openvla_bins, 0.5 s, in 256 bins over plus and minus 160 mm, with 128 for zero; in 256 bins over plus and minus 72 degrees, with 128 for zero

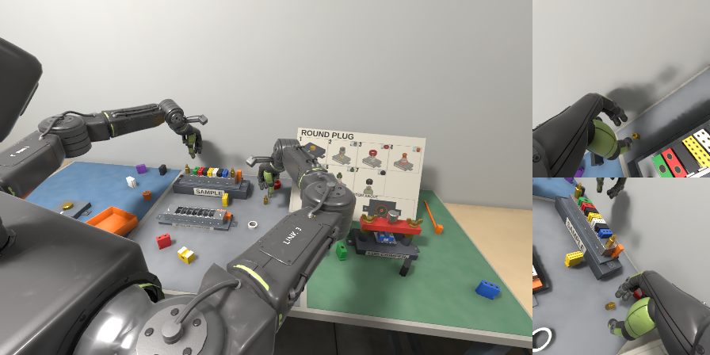R 2 43 894, -2 86 51, -37 -48 79, 40, tips 15 18 124, 24 72 126, 6 75 125, -10 40 67, -22 39 60. L -284 -99 1016, -1 86 52, -15 51 -85, 28, tips 15 -25 125, 23 -68 125, 6 -68 125, -10 -41 66, -21 -39 60. Base. Camera 1463, 2 -85 -52

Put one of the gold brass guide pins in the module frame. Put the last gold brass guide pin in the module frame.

122 134 146 128 126 127 64 128 131 127 128 125 128 128 125 128 128 128 127 128 128 128 119 161 166 128 127 126 75 128 128 128 128 128 128 128 128 128 128 128 128 128 128 128 128 128 128
